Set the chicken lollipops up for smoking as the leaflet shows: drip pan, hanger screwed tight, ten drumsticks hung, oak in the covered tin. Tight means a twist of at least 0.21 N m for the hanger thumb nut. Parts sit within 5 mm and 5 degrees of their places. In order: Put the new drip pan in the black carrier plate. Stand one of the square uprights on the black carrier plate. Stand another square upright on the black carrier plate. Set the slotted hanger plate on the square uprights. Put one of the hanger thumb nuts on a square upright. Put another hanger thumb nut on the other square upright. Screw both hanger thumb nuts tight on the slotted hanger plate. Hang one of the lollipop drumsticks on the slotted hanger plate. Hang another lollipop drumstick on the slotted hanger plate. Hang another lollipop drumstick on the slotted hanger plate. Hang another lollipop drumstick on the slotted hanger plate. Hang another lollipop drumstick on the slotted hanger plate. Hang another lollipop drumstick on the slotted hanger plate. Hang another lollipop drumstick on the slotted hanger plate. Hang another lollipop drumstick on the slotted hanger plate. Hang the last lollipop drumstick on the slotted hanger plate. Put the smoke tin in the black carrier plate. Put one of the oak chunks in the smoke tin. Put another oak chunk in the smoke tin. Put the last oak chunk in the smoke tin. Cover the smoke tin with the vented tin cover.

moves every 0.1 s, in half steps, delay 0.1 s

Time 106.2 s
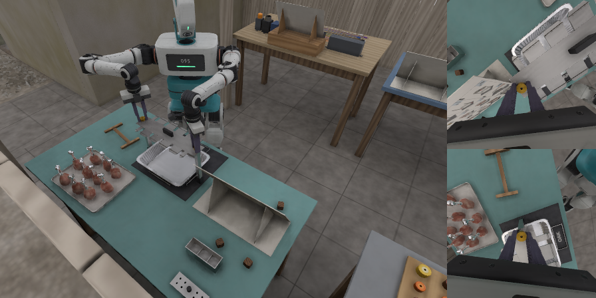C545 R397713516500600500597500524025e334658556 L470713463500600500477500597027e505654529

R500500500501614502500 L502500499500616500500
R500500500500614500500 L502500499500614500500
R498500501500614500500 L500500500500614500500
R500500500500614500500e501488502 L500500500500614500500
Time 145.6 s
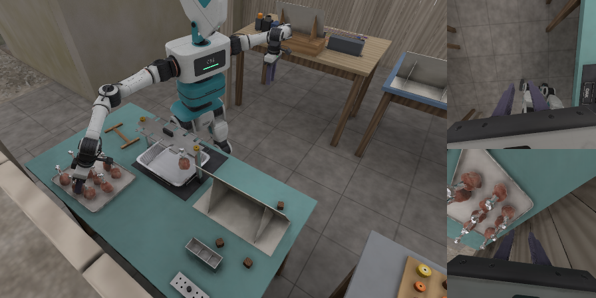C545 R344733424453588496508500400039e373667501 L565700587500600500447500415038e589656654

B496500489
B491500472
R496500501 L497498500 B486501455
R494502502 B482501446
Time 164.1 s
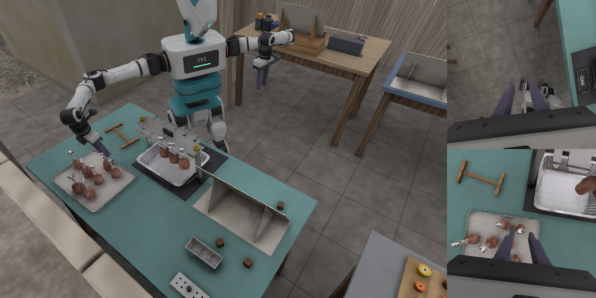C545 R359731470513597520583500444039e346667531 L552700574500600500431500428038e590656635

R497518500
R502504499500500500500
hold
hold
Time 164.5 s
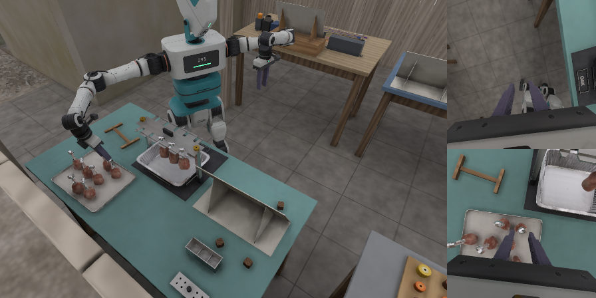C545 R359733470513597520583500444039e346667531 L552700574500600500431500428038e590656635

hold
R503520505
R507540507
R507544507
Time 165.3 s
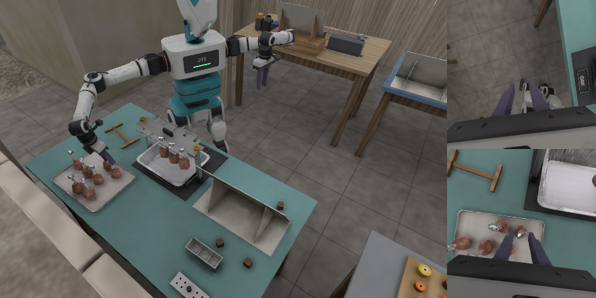C545 R361743471513597520583500444039e345669532 L552700574500600500431500428038e590656635

hold
R500500500500500500481
hold
hold
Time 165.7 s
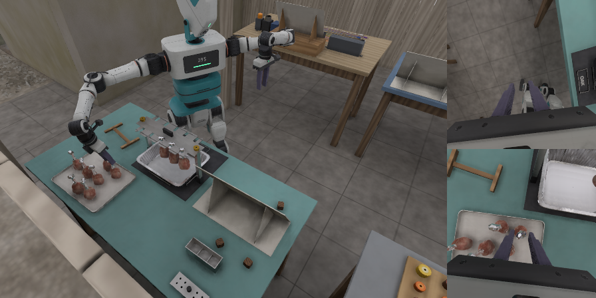C545 R361743472513597520583500444039e345669532 L552700574500600500431500428038e590656635

hold
hold
hold
R500498500
R504482499
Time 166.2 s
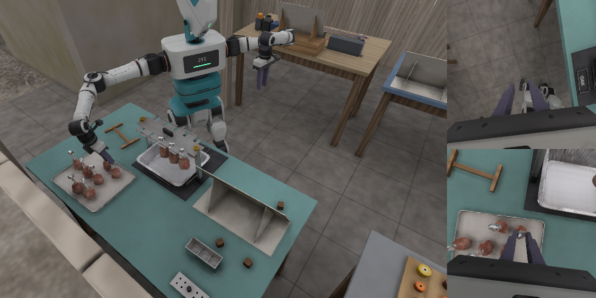C545 R361743472513597520583500444024e345669532 L552700574500600500431500428038e590656635

R514464502
R539452507
R567444512
R586440515500502500500
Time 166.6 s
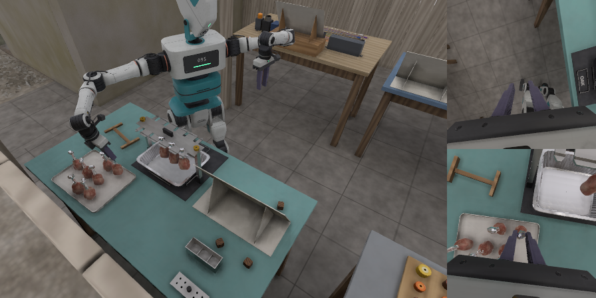C545 R369733473513597520583501444024e345668533 L552700574500600500431500428038e590656635

R596440515e510482490
R600440518502502499500
R600440518
R595444517502502499500
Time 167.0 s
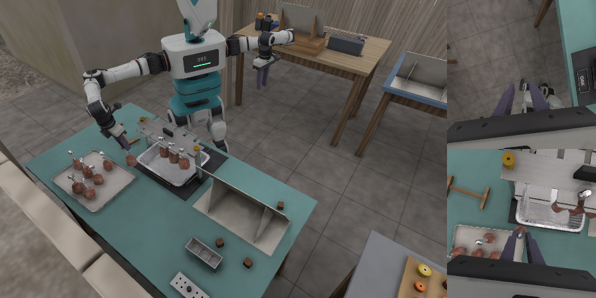C545 R391720477513597520582501443024e348664529 L552700574500600500431500428038e590656635

R586446515500502497500
R567458512500502497500
R545474508
R522488504
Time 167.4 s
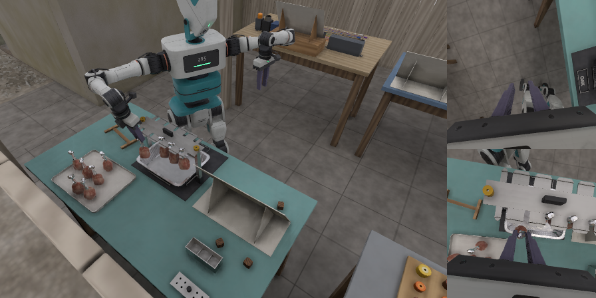C545 R405711479514597520581500442024e352662525 L552700574500600500431500428038e590656635

R507496503500500500500
hold
hold
hold
R510498518
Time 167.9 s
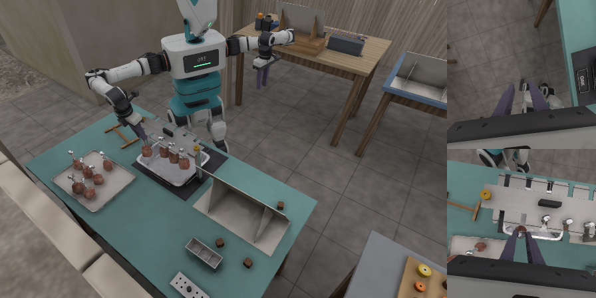C545 R406710480514597520581500442024e353661524 L552700574500600500431500428038e590656635

R524498537e489494512
R533498547
R534500549
R524510534
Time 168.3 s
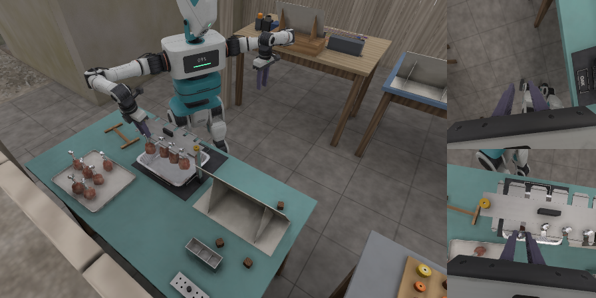C545 R411710486513597519581500442024e351661526 L552700574500600500431500428038e590656635

R511518516
R505514507
hold
hold
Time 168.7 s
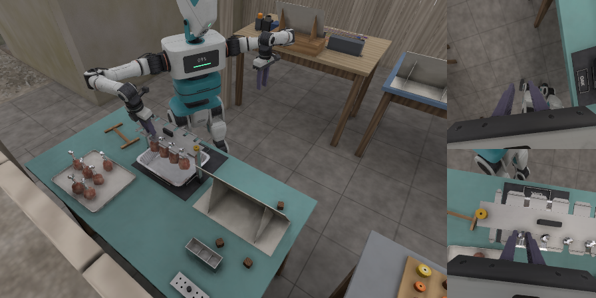C545 R414713491514597520581501442024e350662527 L552700574500600500431500428038e590656635

hold
R500500500500500500515
hold
hold
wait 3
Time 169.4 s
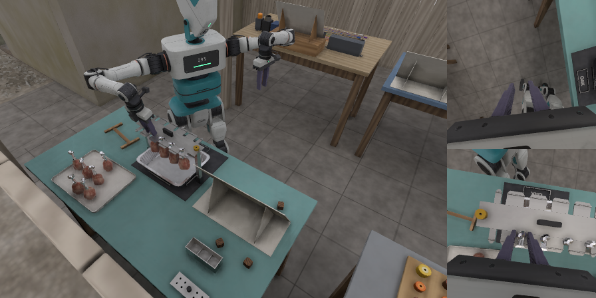C545 R414713491514597520581501442039e350662527 L552700574500600500431500428038e590656635

R497490495500502500500
R493476490500504500500
R485476479498514501500
R472490464498530504500
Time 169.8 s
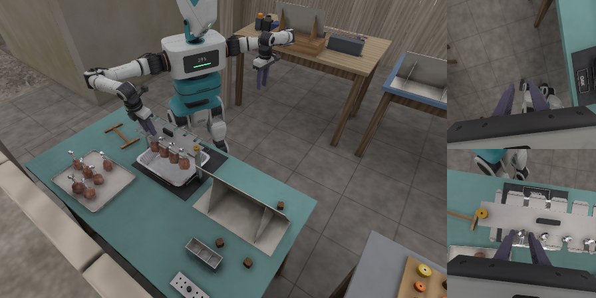C545 R414710490514597520580500440039e350661527 L552700574500600500431500428038e590656635

R458508444497550507500
R447524427497568510500
R440534418496580508500
R435536414496584508500
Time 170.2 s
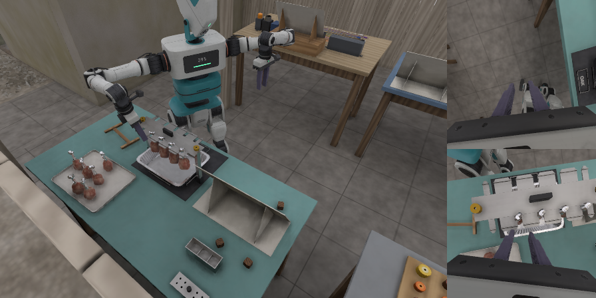C545 R405711479515598513554502416039e350662528 L552700574500600500431500428038e590656635

R432536413495584506500
R434536412493584505500
R434536412495584503500e510496490
R434534412496584501500
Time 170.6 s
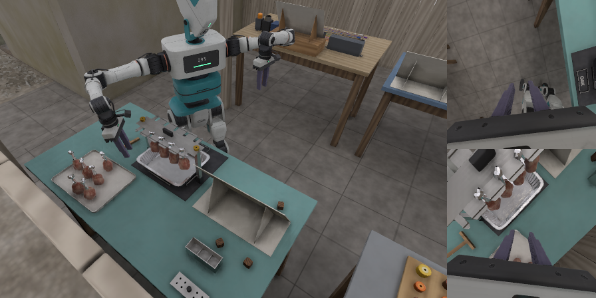C545 R391719460515599500493501400039e350664527 L552700574500600500431500428038e590656635

R435532411492584499500
R434536412492584499500
R435534414492582496500
R437532417491578494500
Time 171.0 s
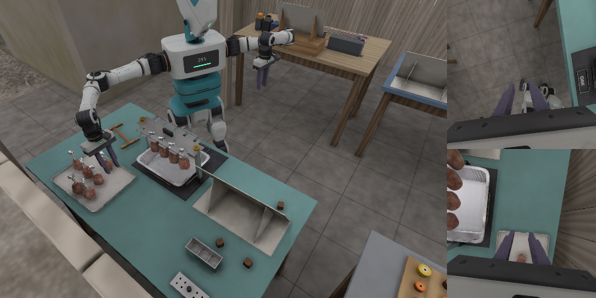C545 R376727441512598488434499424039e354663523 L552700574500600500431500428038e590656635

R446528430491566494500
R462520449493550497500
R477512467494530499500
R491504484
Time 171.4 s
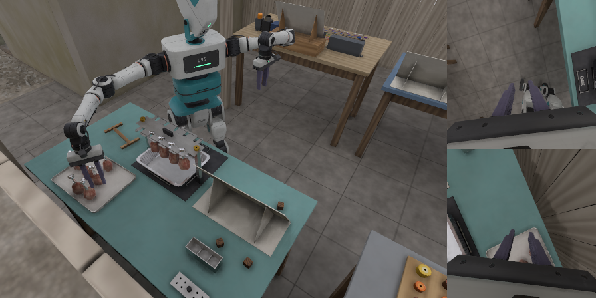C545 R364733426508597479406500465039e363666516 L552700574500600500431500428038e590656635

R499500496498502501500
hold
hold
hold
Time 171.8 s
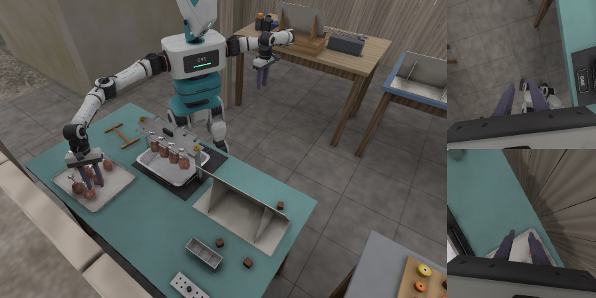C545 R364733424507597477405500470039e365666515 L552700574500600500431500428038e590656635

B500500499
B500500489
B500500472
R496500501 B501500456
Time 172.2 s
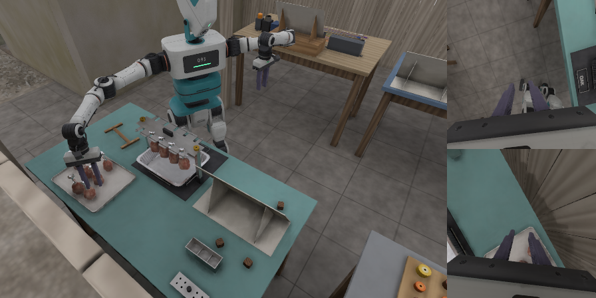C545 R356733428506597477404499474039e361666518 L551700570500600500428500430038e590656629

R494502502 L496500498 B501500446
B501500444
R500500500 L500500500 B500500451
B500500466
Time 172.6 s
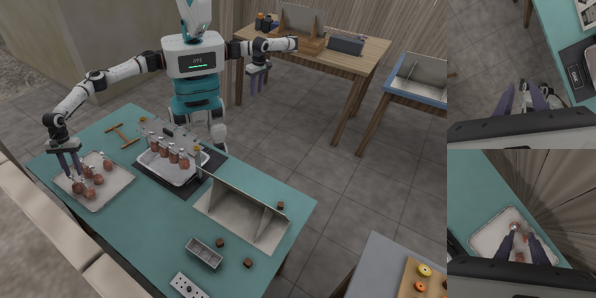C545 R326733446502597476401500490039e345666535 L541700554500600500418500443038e590656606

B500500485
R505498497 L503500500
hold
hold
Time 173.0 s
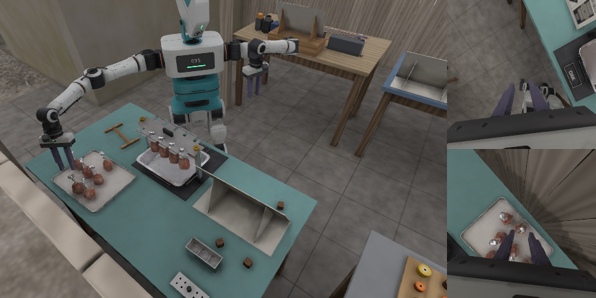C545 R322733449502597476400500492039e344666537 L540700552500600500416500445038e590656603

R498502501
hold
hold
hold
hold
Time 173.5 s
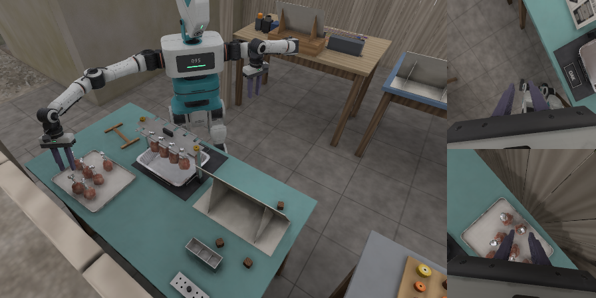C545 R322733449501597476400500492039e344666537 L540700552500600500416500445038e590656603

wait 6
R502520496
R501540492
R502546489
R502538489
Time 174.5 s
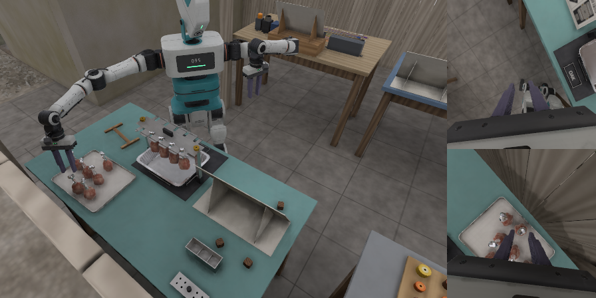C545 R322739448502597476400500492039e346669535 L540700552500600500416500445038e590656603

R500522493
hold
hold
hold
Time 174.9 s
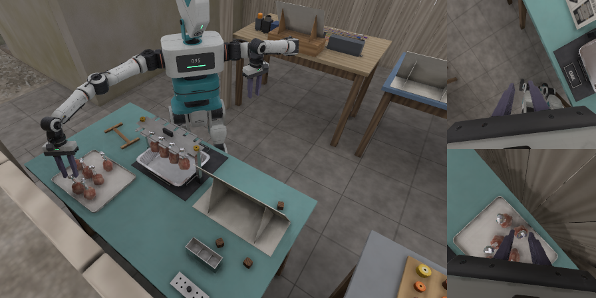C545 R322743447502597476400500492039e348671533 L540700552500600500416500445038e590656603

hold
R500500500500498500481
hold
hold
hold
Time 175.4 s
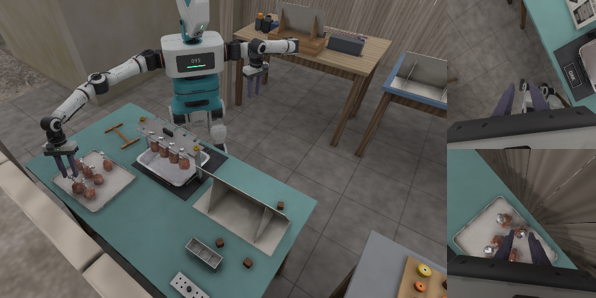C545 R322743447502597476400500491039e348671533 L540700552500600500416500445038e590656603

hold
hold
R500496500
R500478503499502498500
R498452504
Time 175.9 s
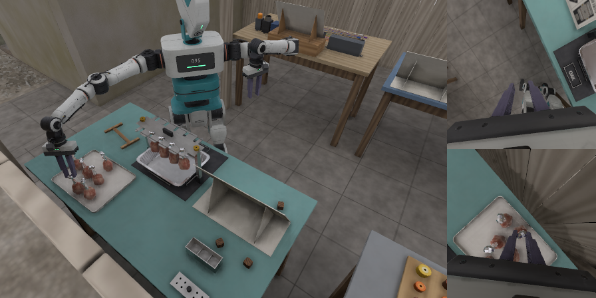C545 R322742447502597476400500491024e348671533 L540700552500600500416500445038e590656603

R496418512497504495500
R499392520497508492500
R503380529497512492500
R516382537495516493500
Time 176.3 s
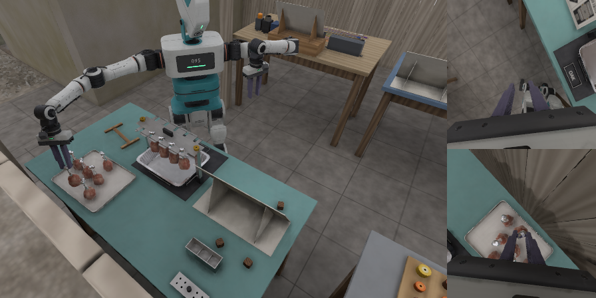C545 R322722450504596474400503496024e341662541 L540700552500600500416500445038e590656603

R539402546498520497500
R562422554503522500500
R585452558507522503500
R601480561509524506500
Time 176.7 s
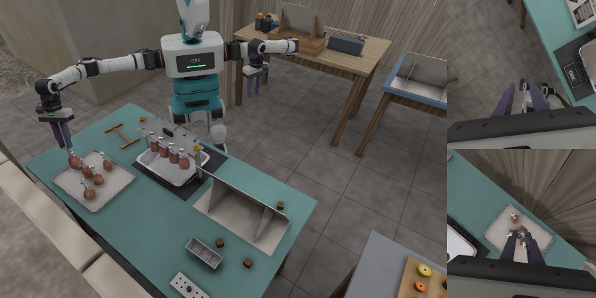C545 R330704459501596472401504510024e334659550 L540700552500600500416500445038e590656603

R611500561510524508500
R615510559510524508500e503490498
R617512555510524508500
R620510553509524506500
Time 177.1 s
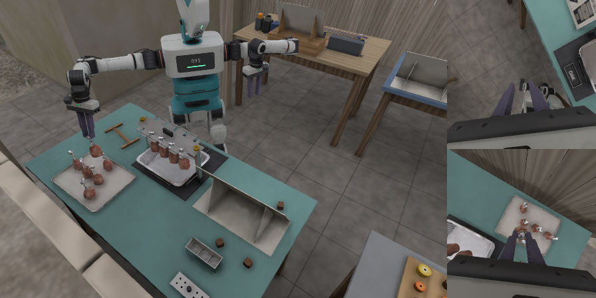C545 R353702472490597478404497528024e332659554 L540700552500600500416500445038e590656603

R623508546505526504500
R622504539501528502500
R613510536498528497500e539476458
R596520533495524493500e529480472
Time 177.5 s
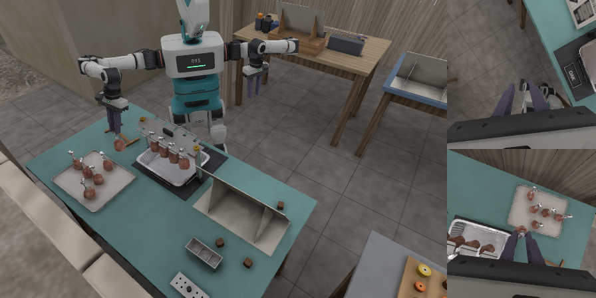C545 R382703483482597483413493549024e340653543 L540700552500600500416500445038e590656603

R562532530494516492500e511500488
R529536524494510492500e490512507
R508526514e487514509
R502508506500500497500e493508505
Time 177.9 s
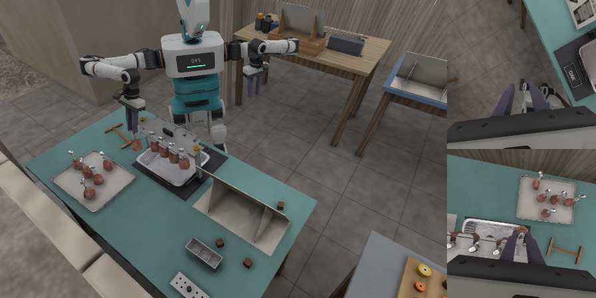C545 R393709488485597480419499558024e341653543 L540700552500600500416500445038e590656603

Re498500501
R500500500
hold
hold
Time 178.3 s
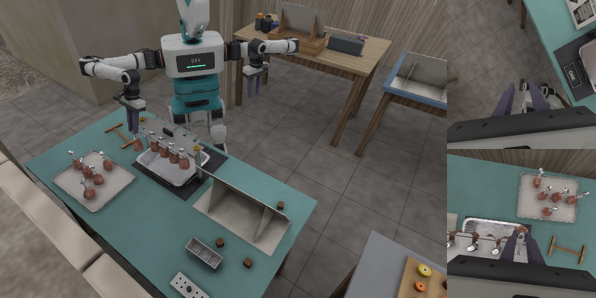C545 R393710489486597481419500558024e340654543 L540700552500600500416500445038e590656603

hold
R513498518
R524498537
R533496547
R533500547
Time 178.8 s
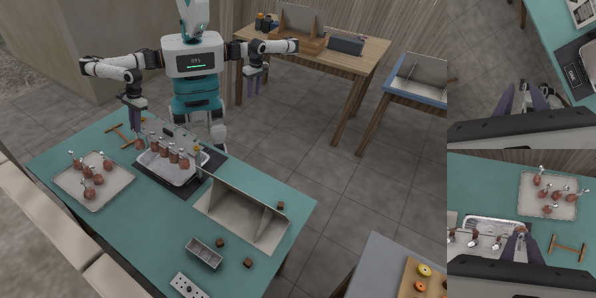C545 R395710493486597480419500558024e340654543 L540700552500600500416500445038e590656603

R523510533
R511518516
R505514507
R501506502
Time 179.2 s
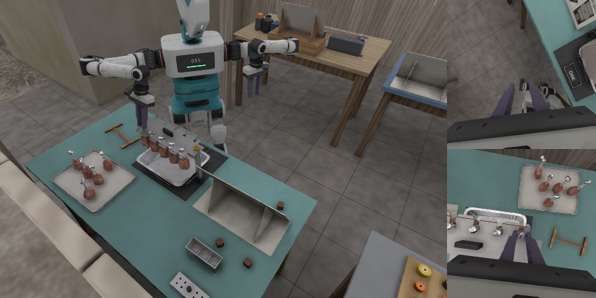C545 R401712500486597480419500558024e341654542 L540700552500600500416500445038e590656603

hold
hold
R500500500500500500515
hold
hold
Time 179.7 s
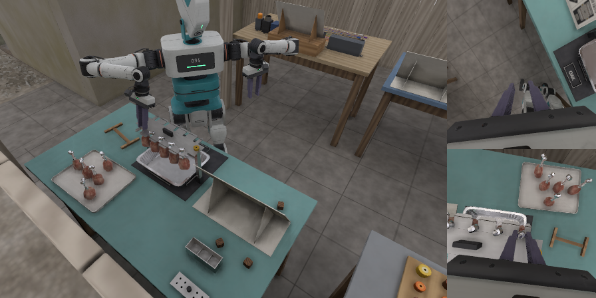C545 R401713501486597481419500558024e341654542 L540700552500600500416500445038e590656603

hold
R500496500
R498482501500502500500
R491468501500504500500
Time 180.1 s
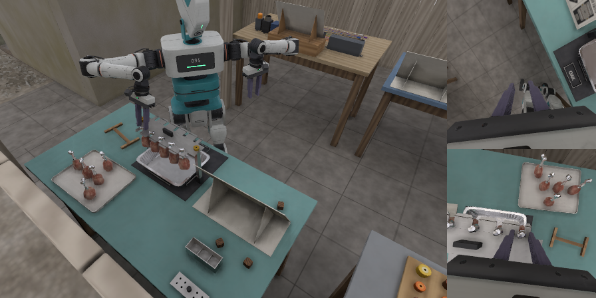C545 R401712501486597481419500558039e341654542 L540700552500600500416500445038e590656603

R468470493500512500500
R440482484500522500500
R409494471500532500500
R387500464500538500500e465522541
